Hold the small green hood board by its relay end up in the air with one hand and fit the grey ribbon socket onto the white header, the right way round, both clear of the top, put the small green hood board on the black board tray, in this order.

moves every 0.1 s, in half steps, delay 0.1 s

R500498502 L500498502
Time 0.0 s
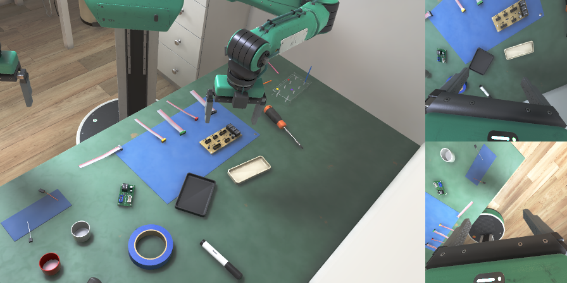C548 R398666416500600500400500491110e332622480 L533673427500600501600500509110e588629500

R506502502 L498500504500504498500
R514508501500500500495 L496504506501512492493
R528518498 L493510508499526484500
R542530497500502500494 L489516511498542476492
R558542496 L487522515494554468500
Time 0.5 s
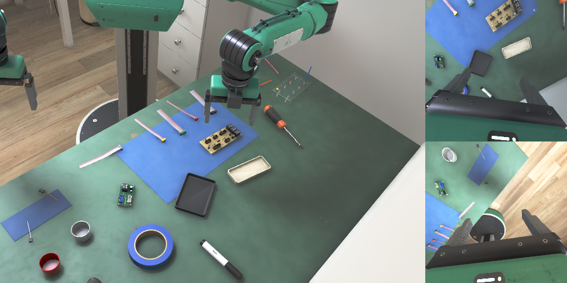C548 R404670415500600501400500491099e336623478 L531676428511599500599489491095e586629499

R569550493498502500495 L485524517491564461493e483486487
R575554493 L483526519485568459500
R575554493500502500494 L481528521481570461493
R575554493 L483528521476570464500
R575552493500502498495 L483528519472570470492
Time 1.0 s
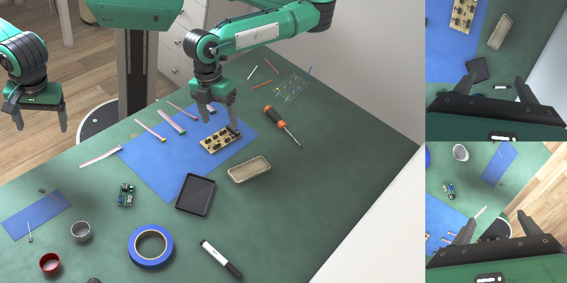C548 R421683412499600501400499493088e346627470 L527682432535590474571456445081e585627498

R575554493498502498500e562520470 L483528519468570474500e532512530
R575554493498502500494 L483528519463568477493e539518539
R575552493 L483526517461568483500e549532551
R575552493500502500494 L483528517461570487492e562544568
R575554493 L483528517458570493500e564556585
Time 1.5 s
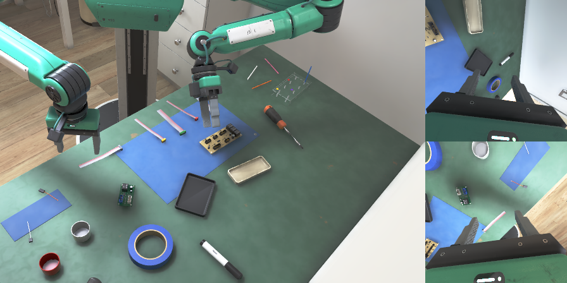C548 R443699409499600501400499495071e366635461 L522691436516564425512423437058e598634511

R575552493498502498495 L483528519456570499493e564560598
R569552493 L483528519458570505500
R561548494 L483524517459566509500
R546542495 L487522515467558510493
R528530496498502500500 L491518513477542508500
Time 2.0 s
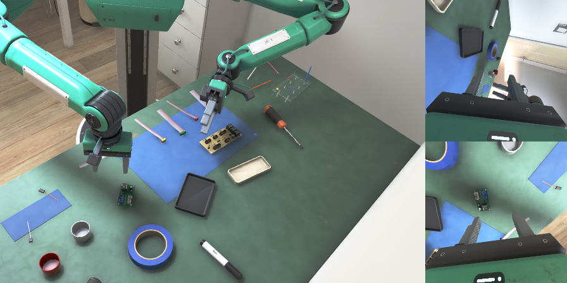C548 R459712407500600500400500496066e381641458 L518698441467534412488406468043e610646532

R512518499 L493512508485526507500
R508514501 L494508504489520507500
R508512501 L494506504489520507500
R512512501 L496506506489522507500
R512512501 L495506508489522507492
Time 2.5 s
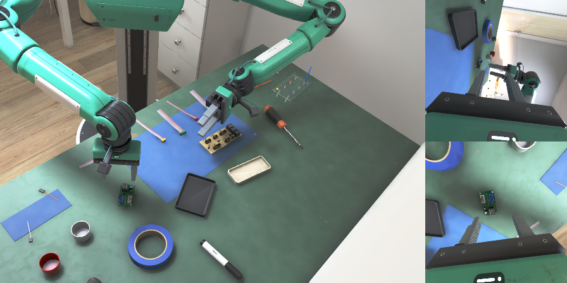C548 R464718407500600500400500496066e388645457 L516701442442519421489402484044e613658544

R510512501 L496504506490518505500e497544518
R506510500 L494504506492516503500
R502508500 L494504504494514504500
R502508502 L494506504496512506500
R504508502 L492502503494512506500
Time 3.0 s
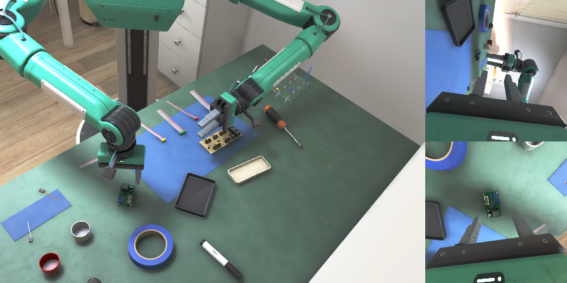C548 R466721406500600500400500496066e390647457 L516703443431511429492401492036e613665547

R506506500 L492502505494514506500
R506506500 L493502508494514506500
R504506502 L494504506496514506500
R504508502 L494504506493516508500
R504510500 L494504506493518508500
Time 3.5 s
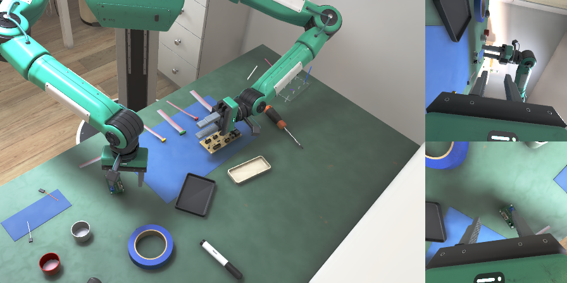C548 R468723406500600499400500496066e392649457 L515705444422503438498400498036e612662542

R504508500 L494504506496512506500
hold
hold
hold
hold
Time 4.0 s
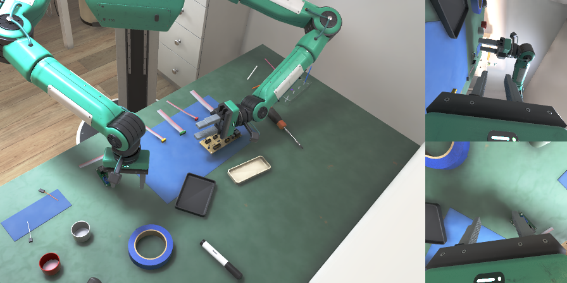C548 R469724406500600499400500496066e393650457 L514705445418500442500400500036e611662540

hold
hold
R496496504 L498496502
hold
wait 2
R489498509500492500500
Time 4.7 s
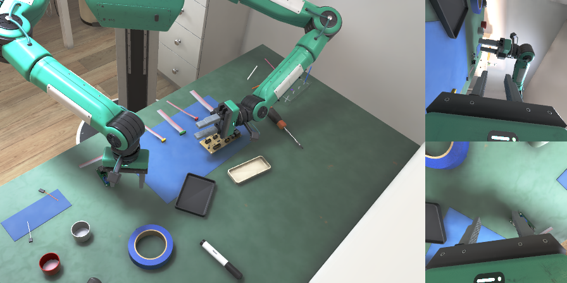C548 R468724406500600499400500496066e393649457 L514705445419500442500400500036e611661540

R479496519500480500500
R460492531500464498500
R445488544500450498500
R437488550500442500500
R439488548502442500500
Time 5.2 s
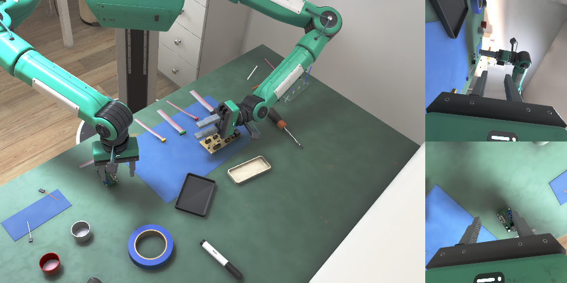C548 R460723414501600499406500467066e382648458 L514705445419500442500400500036e611661540

R453492537502458500500 L498498502
R470494524500472500500
R485498513 L498498502
hold
R498498502502500500500
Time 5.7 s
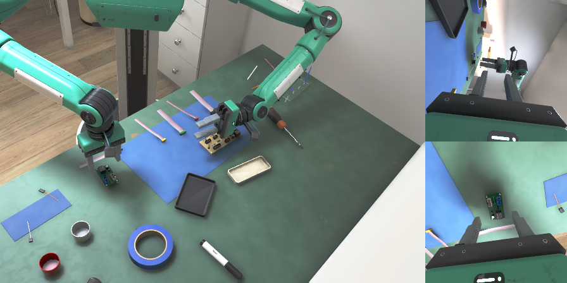C548 R451722420501600500419500442066e369646460 L514705445419500442500400500036e611661540

hold
hold
R498510502500500500497
R498522502
R498536504498498502500
